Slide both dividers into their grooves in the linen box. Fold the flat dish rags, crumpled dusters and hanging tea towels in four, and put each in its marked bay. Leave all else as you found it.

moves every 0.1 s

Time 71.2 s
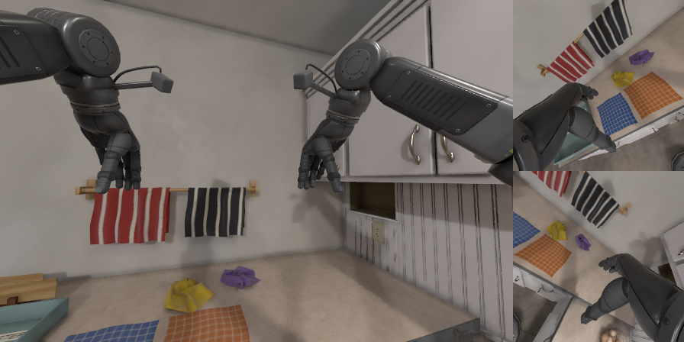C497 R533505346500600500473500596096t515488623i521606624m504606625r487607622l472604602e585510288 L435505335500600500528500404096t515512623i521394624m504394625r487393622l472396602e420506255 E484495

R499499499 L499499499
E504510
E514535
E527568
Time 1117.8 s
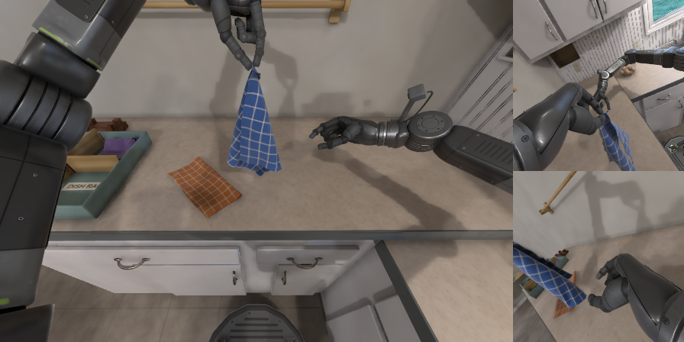C544 R543570350410539481480500598021t515522624i516572626m506544574r490541566l479539559e631557267 L499522342529592475404529496000t515460623i516445624m507455563r490457556l478458551e424530307 E500542

R498501501500498501500 L501499496500511499500e515495502
R498501501500497501500 L500499496501511500500e516494501
L500498495501511500500
R499500501500498502500 L501498495501511499500
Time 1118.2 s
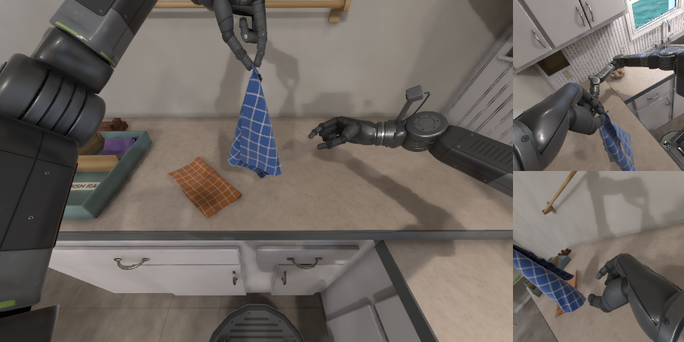C544 R543570350410538478477500597021t515522624i516572626m506544574r490541566l479539559e630558269 L499522341526592471405530510000t515460623i516445624m507455563r490457556l478458551e430528308 E500542

R499499501500498502500e498510503 L501498496501511499500
R499501501499498502500 L501499496501511499500
R499501501499498501500 L500499496500511500500
R499501501500498501500 L500500496500510500500
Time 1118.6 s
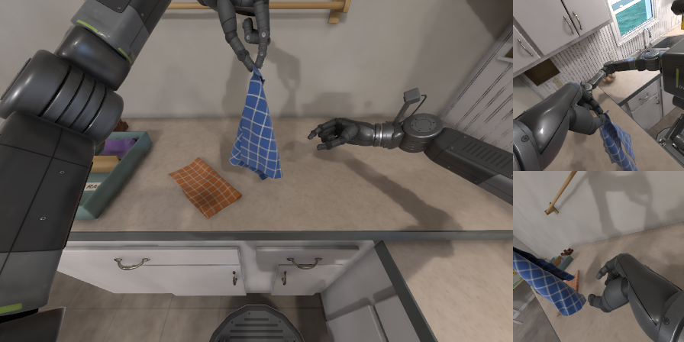C544 R543571351410535476474500597021t515522624i516572626m506544574r490541566l479539559e629561270 L500522340523592469408531523000t515460623i516445624m507455563r490457556l478458551e437528308 E500542

R499499501500498501500e498509503 L500499496501508500500
R499500500 L500499496501506499500
hold
hold
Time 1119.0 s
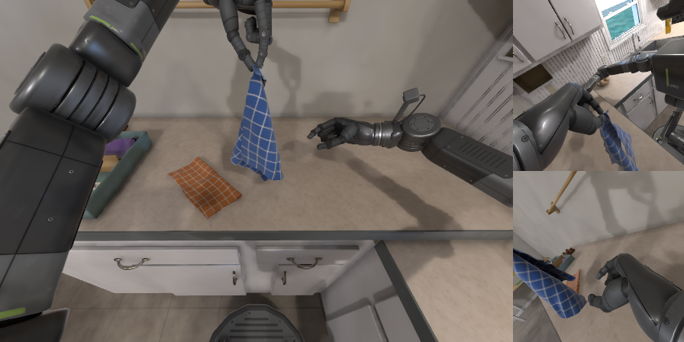C544 R543572352410534474472500596021t515522624i516572626m506544574r490541566l479539559e628563271 L500522339520592467411531532000t515460623i516445624m507455563r490457556l478458551e442526308 E500542

hold
hold
hold
hold
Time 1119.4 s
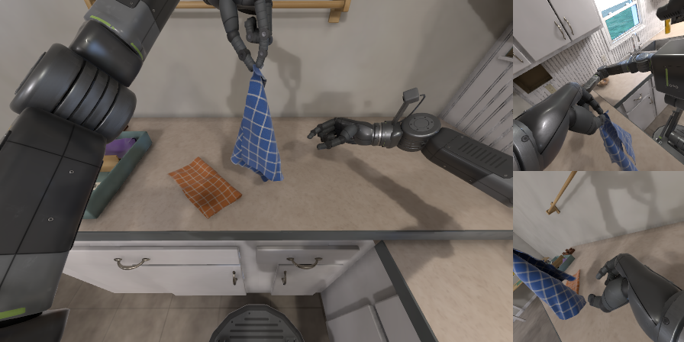C544 R543571352410534474472500596021t515522624i516572626m506544574r490541566l479539559e628563271 L500522339520592467411531532000t515460623i516445624m507455563r490457556l478458551e442526308 E500542

hold
hold
hold
hold
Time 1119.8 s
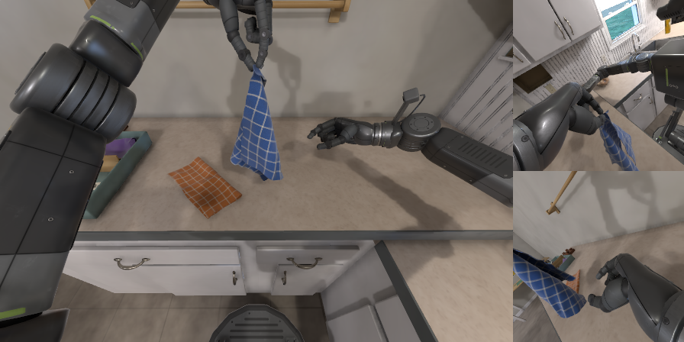C544 R543571352410534474472500596021t515522624i516572626m506544574r490541566l479539559e628563271 L500522339520592467411531532000t515460623i516445624m507455563r490457556l478458551e442526308 E500542

hold
hold
hold
hold
hold
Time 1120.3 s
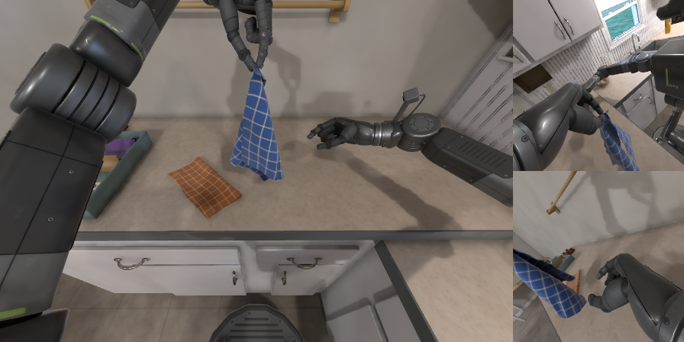C544 R543571352410534474472500596021t515522624i516572626m506544574r490541566l479539559e628563271 L500522339520592467411531532000t515460623i516445624m507455563r490457556l478458551e442526308 E500542

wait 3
R498499500t500501500i499499500
R495499503500498501500t500500499i499500500
R490499506500495501500t500501500i500499500e491509514
R485498511500493501500e485514522
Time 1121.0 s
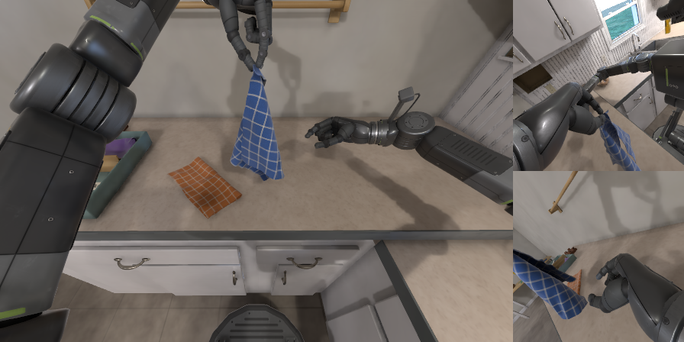C544 R541571353411533470469500595021t515522624i515572626m506544574r490541566l479539559e627564274 L500522339520592467411531532000t515460623i516445624m507455563r490457556l478458551e442526308 E500542

R481499514500491501500e479515529
R478499515499490502500e475515531
R475499514499489502500t500501500i500499500e471515532
R474499512499489502500
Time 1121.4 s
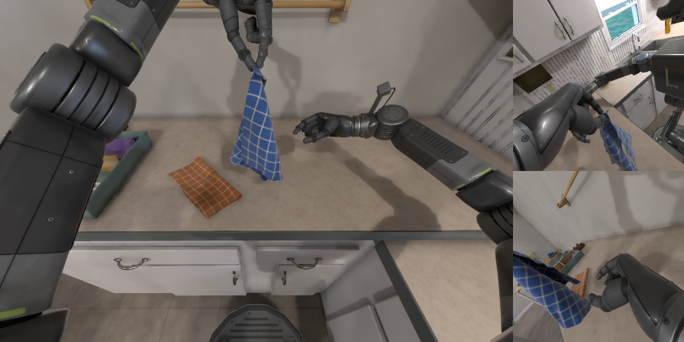C544 R533571359415531458456500590020t515523624i516571626m506544574r490541566l479539559e618570285 L500522339520592467411531532000t515460623i516445624m507455563r490457556l478458551e442526308 E500542

R474499509499489502500i500498500
R474499507499490502500t500501500
R473498504499490502500
R472498501499489502500e469509521
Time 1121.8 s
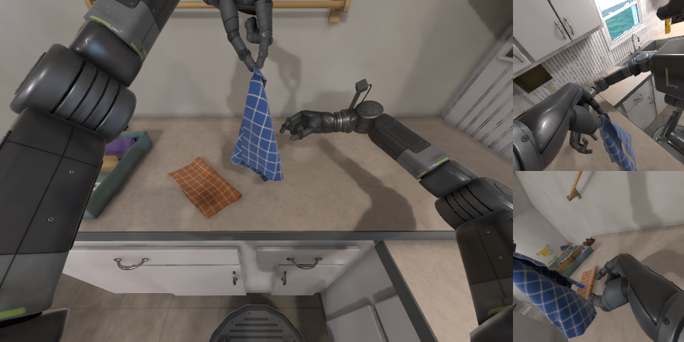C544 R524571361421528446444500583018t515524624i516570626m506544574r490541566l479539559e607572295 L500522339520592467411531532000t515460623i516445624m507455563r490457556l478458551e442526308 E500542

R471499499499489502500e466511522
R471501498499489502500
R471501497498489502500
R472501495498491502500
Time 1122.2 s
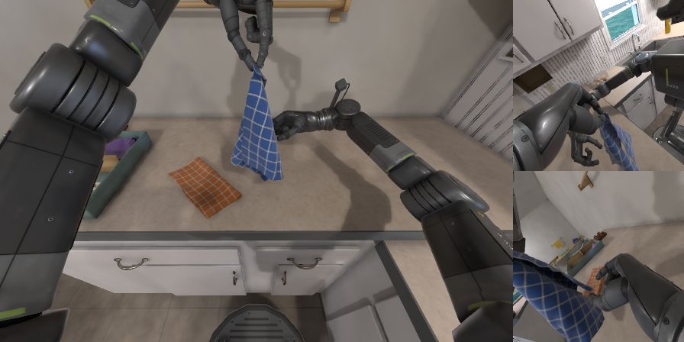C544 R513572360429524434432500573018t515524624i516570626m506544574r490541566l479539559e595575303 L501522339520592467411531532000t515460623i516445624m507455563r490457556l478458551e442526308 E500542

R473500493499492502500
R476501491499494501500
R479502488499496501500
R482504484499497501500e495512499
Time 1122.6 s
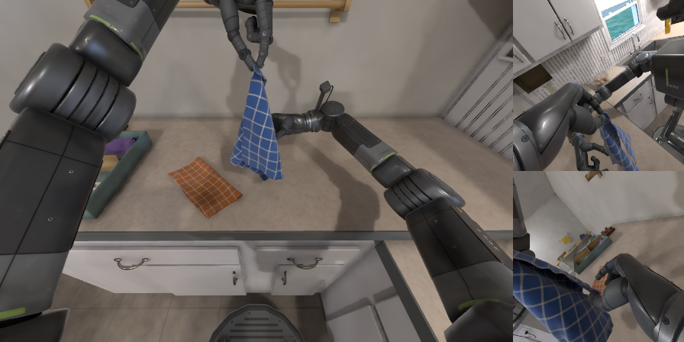C544 R505573356434522428427500568018t515524624i516570626m506544574r490541566l479539559e588577305 L501522339520592467411531532000t515460623i516445624m507455563r490457556l478458551e442526308 E500542

R484504482e499514497
R488503483
R492502486500499500500
R496501491
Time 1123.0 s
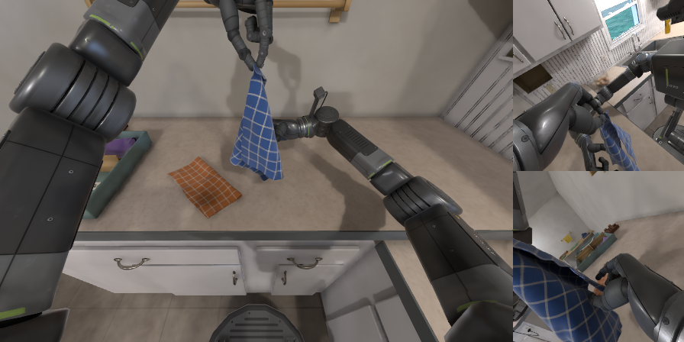C544 R501574351435521427425500567018t515524624i516570626m506544574r490541566l479539559e588581304 L501521339520592467411531532000t515460623i516445624m507455563r490457556l478458551e442526308 E500542

hold
hold
R499499499
hold
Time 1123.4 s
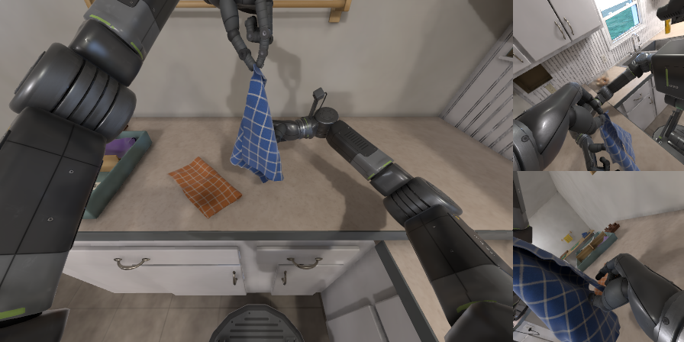C544 R500574350435521427425500566018t515524624i516570626m506544574r490541566l479539559e589581304 L501521339520592467411531532000t515460623i516445624m507455563r490457556l478458551e442526308 E500542

R499499499
hold
hold
hold
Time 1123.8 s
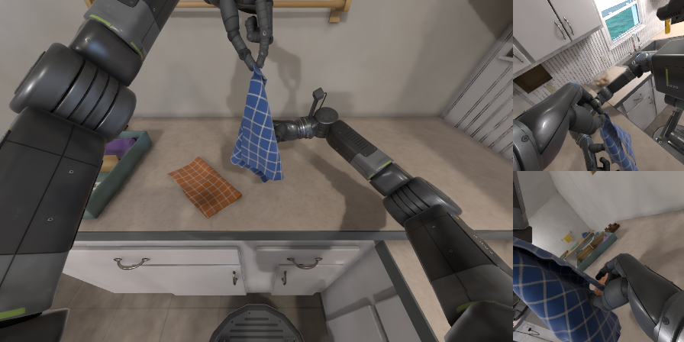C544 R500574351435521427425500566018t515524624i516570626m506544574r490541566l479539559e588581304 L501521339520592467411531532000t515460623i516445624m507455563r490457556l478458551e442526308 E500542

hold
Ri500498500
Rt500505499i500493498m500500499
Rt500503500i499496500m501500500
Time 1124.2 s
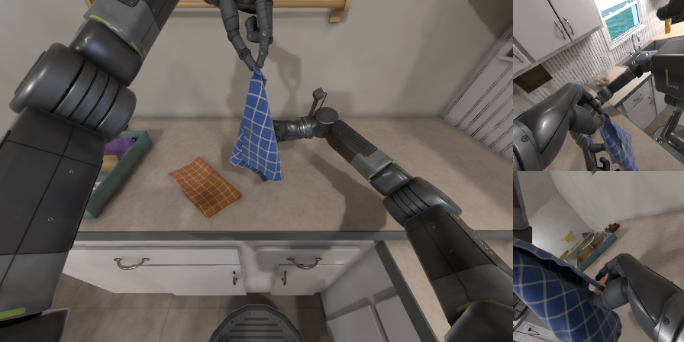C544 R500574351435521427425500566014t515526624i516566625m506544574r490541566l479539559e588581304 L501521339520592467411531532000t515460623i516445624m507455563r490457556l478458551e442526308 E500542

Ri500496499
Rt500499500i500501500m500500501
Rt500501500i500498500
Rt500506499i500494499m500500499r500500499l500500499
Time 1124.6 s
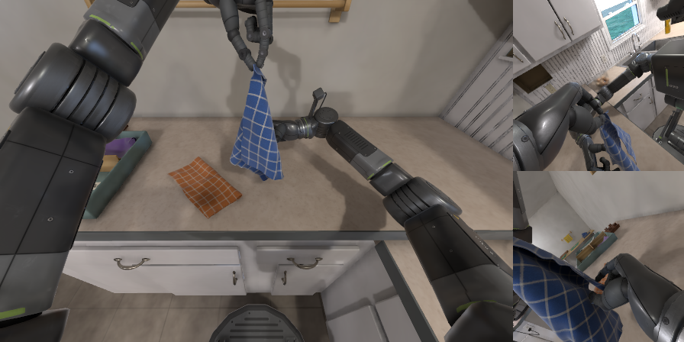C544 R500574351435521427425500566012t515527624i516565625m506544574r490541566l479539559e588581304 L501521339520592467411531532000t515460623i516445624m507455563r490457556l478458551e442526308 E500542

Rt500503500i500499500m499500500r500499500l500499500
Rt500503499i500498499m500500499
Rt500498501i500502501m500500501r500500501l500500501
Rt500501500i500499500
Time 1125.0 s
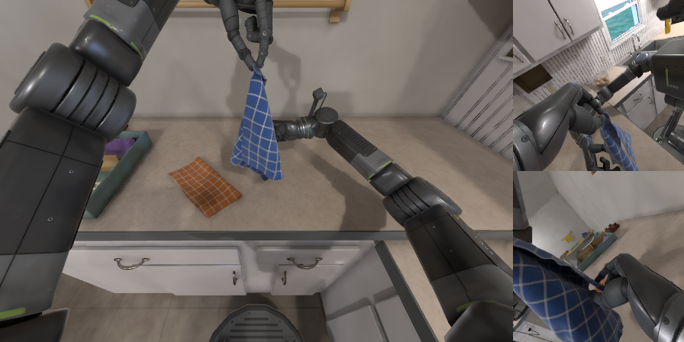C544 R500574351435521427425500566009t515530624i516562625m506544574r490540566l478539560e588581304 L501521339520592467411531532000t515460623i516445624m507455563r490457556l478458551e442526308 E500542

Rt501507498i501493498m500500498r500501498l501501498
Rt500503500i500498500m499500500r499500500l501500500
Rt500502500i500499500m499500500r500499500
Rt499496502i499505502m500500501r500500501
Rt499500500i499500500
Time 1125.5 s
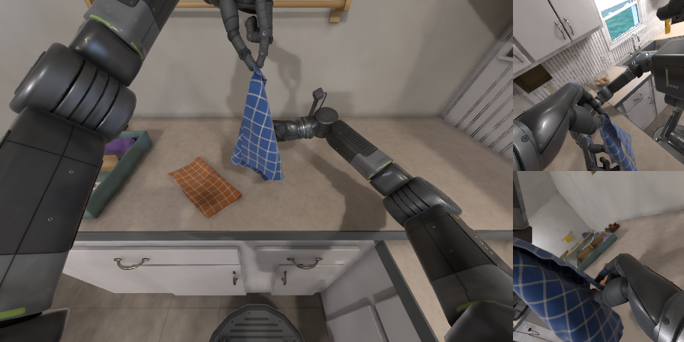C544 R500574351435521427425500566004t516533624i516560625m506544574r490540566l479539560e588581304 L501521339520592467411531532000t515460623i516445624m507455563r490457556l478458551e442526308 E500542

Rt500506498i500494498m501500498r500500498l500500498
Rt500503500i500498500m500500501r500500501l499500500
Rt500504499i500497499m500499500r500499500l500500499
Rt501508498i501494498m500500498r500501498l500501498
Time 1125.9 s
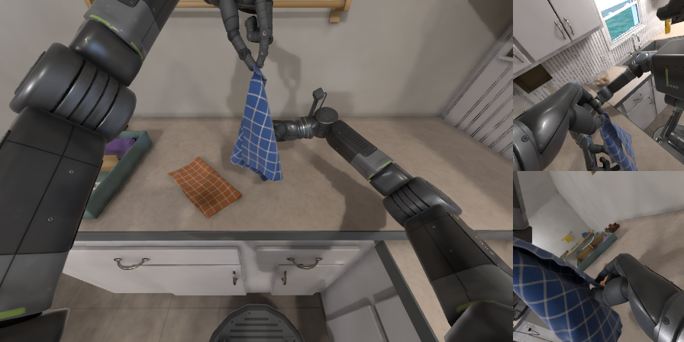C544 R500574351435521427425500566000t515536623i516557624m506543574r490540566l478539559e588581304 L501521339520592467411531532000t515460623i516445624m507455563r490457556l478458551e442526308 E500542

Rt500499501i500501501m500500501r500500501l501500501
Rt500502500i500499500m500501500r500501500l500500501
Rt500507498i501493498m500500498r500500498l500500499
Rt500498501i500502501m500500501r500500501l500500501
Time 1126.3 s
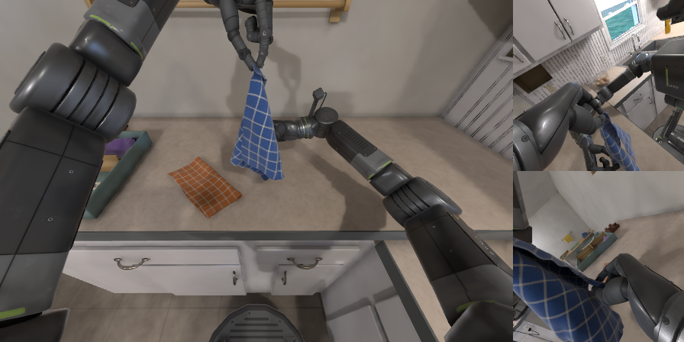C544 R500574351435521427425500566000t515540623i516554624m506544572r490541564l478539558e588581304 L501521339520592467411531532000t515460623i516445624m507455563r490457556l478458551e442526308 E500542

Rt500498501i500502501
Rt500502500i500499500m500500502r500500501l501500501
Rt501511497i501490497m500500497r500500497l500500498
Rt500499500i500502500m500500499r500500499l500500499
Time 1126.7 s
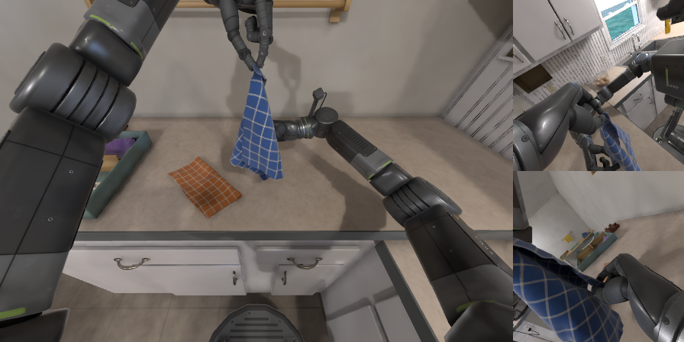C544 R500574351435521427425500566000t515540624i516554625m506543573r490540564l479539558e588581304 L501521339520592467411531532000t515460623i516445624m507455563r490457556l478458551e442526308 E500542

Rt500502500i500499500r500500501
Rt500508497i501493497m500500499r500500499l500500499
Rt501515495i502486495m500500497r500500497l501501497
Rt502515494i503486494
Rm500500497r500500497
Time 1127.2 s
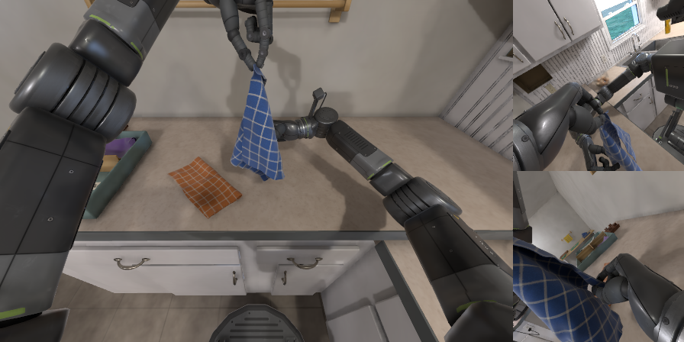C544 R500574351435521427425500566000t515541623i516554624m506544571r490540562l479540556e588581304 L501521339520592467411531532000t515460623i516445624m507455563r490457556l478458551e442526308 E500542

Rm500500497r500500497l500500498
Rm500500497l500500498
Rm500500497r500500497l500500498
Ri501486494m500500497r500501497l500501498
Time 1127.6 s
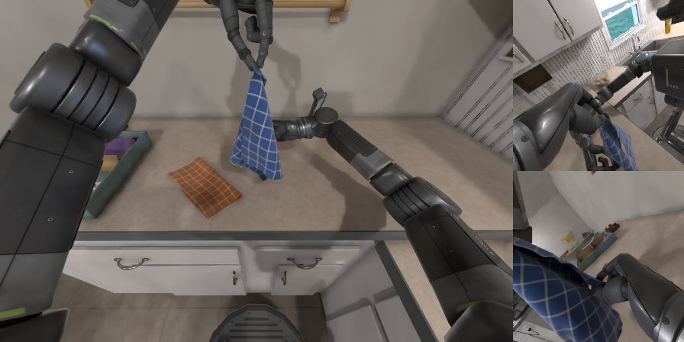C544 R500574351435521427425500566000t516541623i518554624m506544567r490540559l479540554e588581304 L501521339520592467411531532000t515460623i516445624m507455563r490457556l478458551e442526308 E500542

Rm500500497l500501498
Rm500500497l500501498
Rm500501498r499501499
Rl500501499
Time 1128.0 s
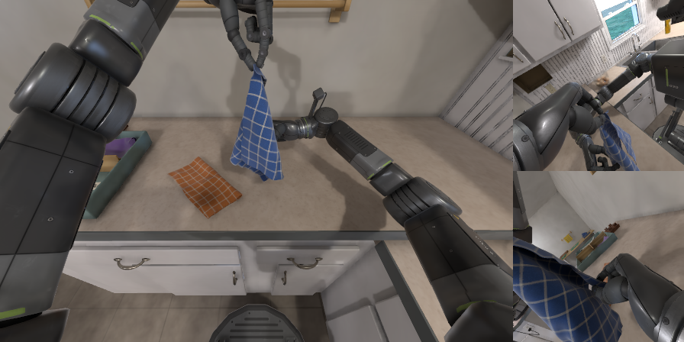C544 R500574351435521427425500566000t515541623i517554624m507544564r490541557l478541552e588581304 L501521339520592467411531532000t515460623i516445624m507455563r490457556l478458551e442526308 E500542

Rm500501499r499501499
Rr500502499
hold
hold
hold
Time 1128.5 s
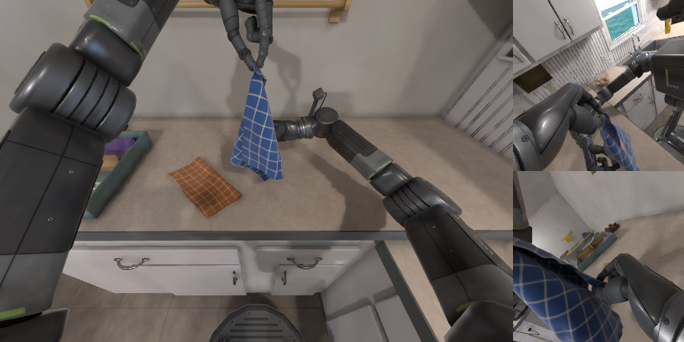C544 R500574351435521427425500566000t515541623i517554624m507545563r490543556l478542551e588581304 L501521339520592467411531532000t515460623i516445624m507455563r490457556l478458551e442526308 E500542

hold
hold
hold
hold
R502497499501502499500 L496499499500499500500
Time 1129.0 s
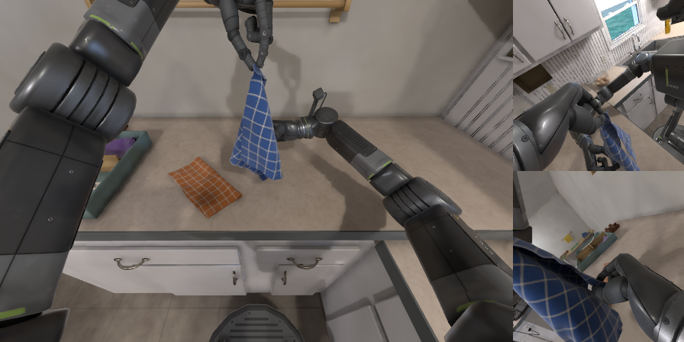C544 R500574351435521427425500566000t515541623i517554624m507545563r490543556l478542551e588581304 L501521339520592467411531532000t515460623i516445624m507455563r490457556l478458551e442526308 E500542

R505496499503503497500 L493499500500497501500
R509494499505505496500 L489499501500495502500
R511493498506506494500 L486500501500493502500
R513491498507507493500 L483500502500492502500
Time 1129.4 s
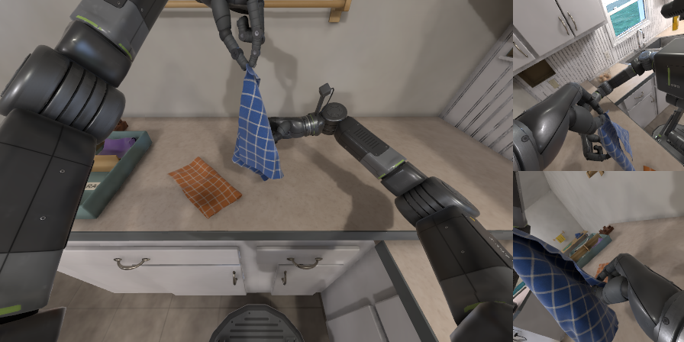C544 R504573351432530433430500571000t515541623i516554624m507545563r490543556l478542551e593579302 L496522340520593468408529526000t515460623i516445624m507455563r490457556l478458551e438527308 E500542

R513489498508507492500 L482500502500491502500
R513489499508507492500 L483500502499491502500
R513489499508507492500 L484501502499491502500
R512489499508507492500 L484502502498491502500
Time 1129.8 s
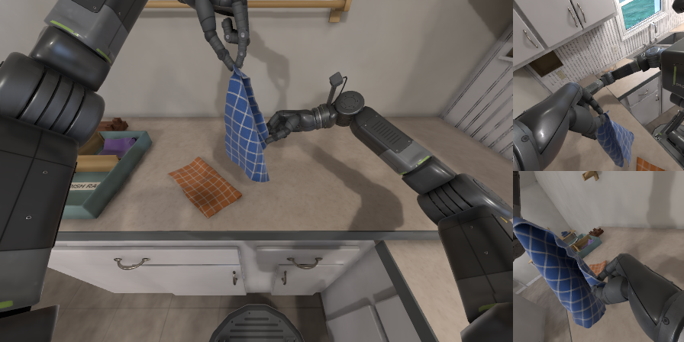C544 R509569351430544444437499578000t515541623i516554624m507545563r490543556l478542551e601574299 L490522341521593470405527514000t515460623i516445624m507455563r490457556l478458551e430528307 E500542

R511488499508507492500 L485502502498491502500
R510488499508507492500 L485502503498491502500e482501495
R509488498508507491500 L486501503499491501500
R508487498507507491500 L487501502498490501500
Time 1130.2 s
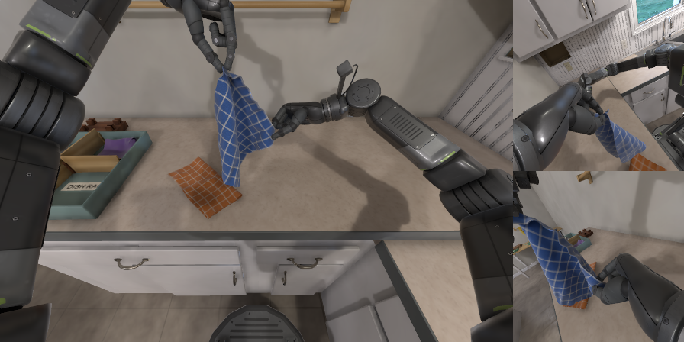C544 R513566352431557456445497583000t515541623i516554624m507545563r490543556l478542551e607568296 L485523343523593470403525502000t515460623i516445624m507455563r490457556l478458551e422529306 E500542

R507487498507506491500 L488502502498490500500
R506486499507506491500 L488504502497491500500
R506486499507506490500 L488505503497491500500
R505485500507507490500 L488506503496490501500
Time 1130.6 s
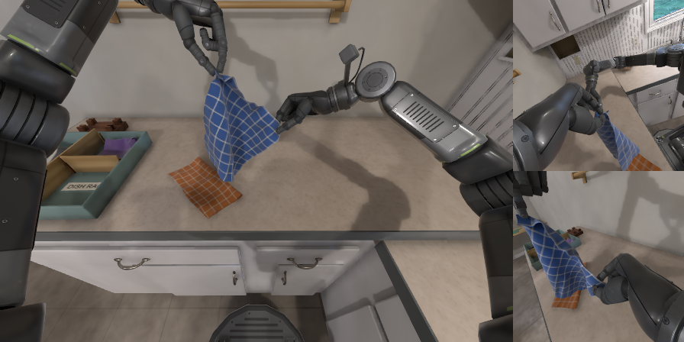C544 R516562352435569467451496587000t515541623i516554624m507545563r490543556l478542551e610561295 L481525345527592470404524488000t515460623i516445624m507455563r490457556l478458551e416532304 E500542

R505485499507506490500e504477497 L488506502496490501500
R505485499507506490500 L488507502496491500500
R505484499506506489500 L488508502496491500500
R504483499506506489500 L490509502495490500500
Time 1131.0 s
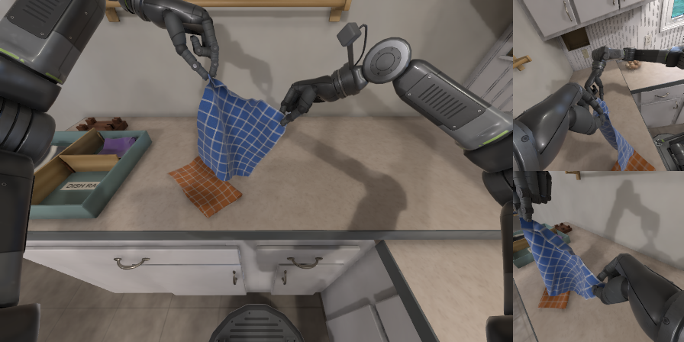C544 R518557353442578477457494590000t515541623i516554624m507545563r490543556l478542551e611552293 L477527346530590468406523476000t515460623i516445624m507455563r490457556l478458551e410534302 E500542

R503482499506506489500 L490510502495490501500
R503483499506506489500 L490511502494490501500e485505493
R503483499506506489500 L491511502494490500500
R502483499506506490500 L492511502494490500500
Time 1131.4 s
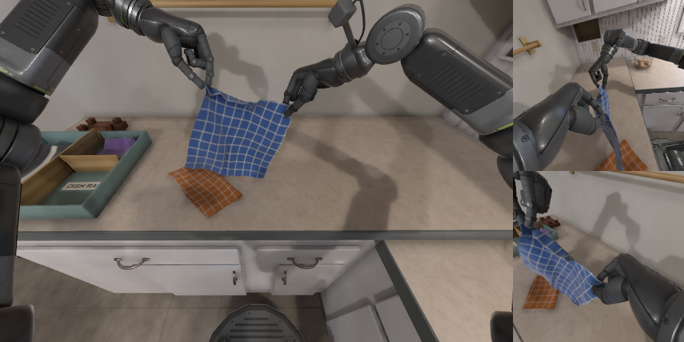C544 R520550353454588490465492593000t515541623i516554624m507545563r490543556l478542551e610544293 L473533347534587465410519460000t515460623i516445624m507455563r490457556l478458551e403537300 E500542

R501484499506506490500 L493511502495490500500
R501484499506506489500 L495511503495490500500
R501484499505506489500 L496511503495490500500
R500484498505505490500 L497511503494489500500
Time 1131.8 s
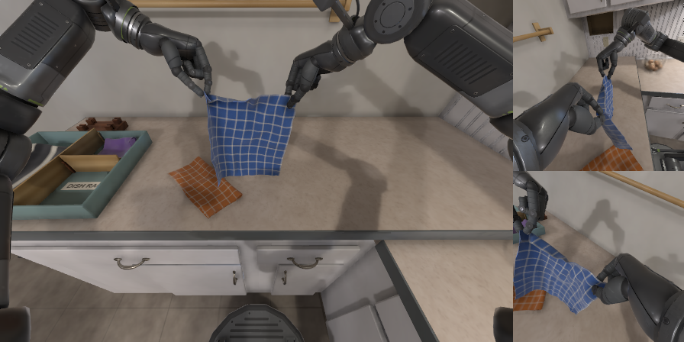C544 R521545354467594499471490595000t515541623i516554624m507545563r490543556l478542551e607536294 L471537348539585464417516447000t515460623i516445624m507455563r490457556l478458551e399540297 E500542

R499484498504505490500 L498511502495489500500
R498484498504506490500 L499511502495489500500
R496484498504506490500 L500511503495489499500
R495485497504506491500 L501512504494489498500
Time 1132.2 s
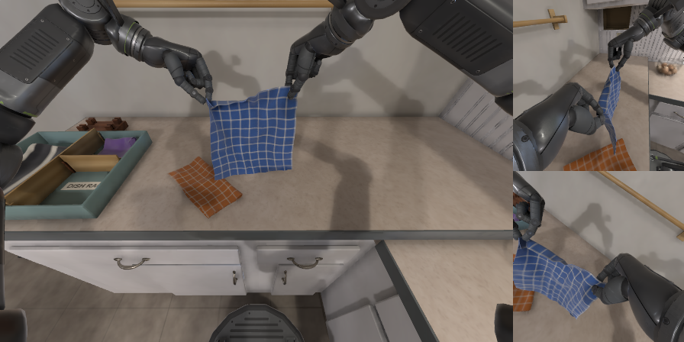C544 R521539354479598507477488597000t515541623i516554624m507545563r490543556l478542551e602529295 L471542350545582464426512434000t515460623i516445624m507455563r490457556l478458551e395542295 E500542

R495485498504505491500 L501513504494489497500
R495485498504505491500 L502513504494488496500
R494485498504505490500 L502513504494488496500e489507491
R493485498503506491500 L503513503495488496500e490505492
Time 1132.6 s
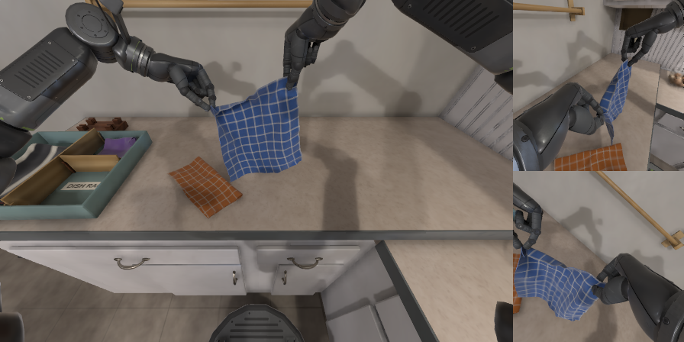C544 R519534354492599513482486597000t515541623i516554624m507545563r490543556l478542551e595522295 L472547352554576465437509423000t515460623i516445624m507455563r490457556l478458551e391546293 E500542

R493485498503506491500 L503513503495488496500e490505492
R493486498503506491500 L503513502495488495500
R492486498504505491500 L503512502494488495500
R492487498504505491500 L503511501495488495500
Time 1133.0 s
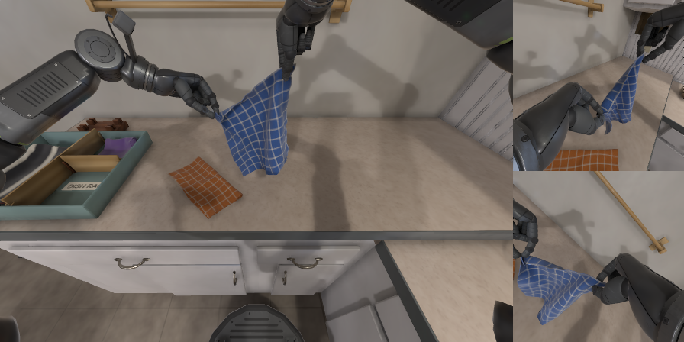C544 R517530354504599516487485598000t515541623i516554624m507545563r490543556l478542551e587515295 L473552354563571469449507414000t514460623i516445624m507455563r490457556l478458551e387548289 E500542

R492487498503505491500 L504511500495489495500
R492487498503505491500 L505510499496489495500
R491487498503504491500e476483496 L506509498496489495500
R490488499504504491500 L507509498496489494500
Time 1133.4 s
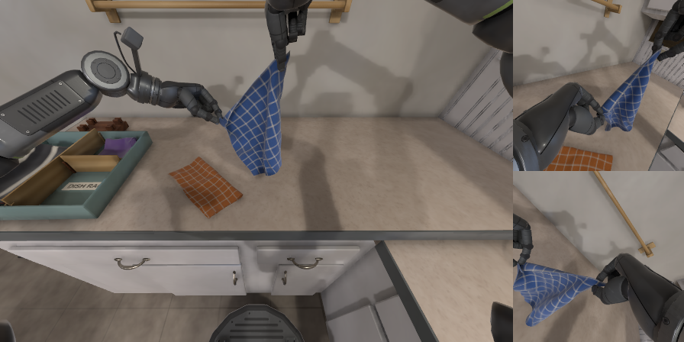C544 R513524354518596520491482598000t515541623i516554624m507545563r490543556l478542551e579509295 L476557354573564475465504406000t514460623i516445624m507455563r490457556l478458551e384551286 E500542

R489488498504504491500 L509509497496489494500
R487489498503505491500 L510509498496488494500
R487490498503505491500 L511508498497488494500
R487491499503504491500 L510507498497489494500
